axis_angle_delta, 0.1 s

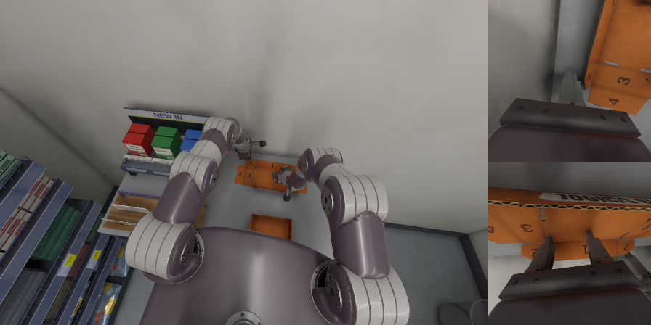R 541 -53 19, 57 21 -80, -34 94 0, 60. L 603 117 30, 25 -16 -95, -97 -5 -24, 0. Base. Camera 9 15 930, 52 11 -85, 21 -98 0

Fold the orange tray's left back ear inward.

right position: -0.5 0.0 -1.1; rotation: -0.14 0.97 0.19 1.2
left position: -2.6 0.2 -0.3; rotation: -0.79 0.16 -0.59 0.4; gripper: 0.0
base: 0.0 0.0 0.0
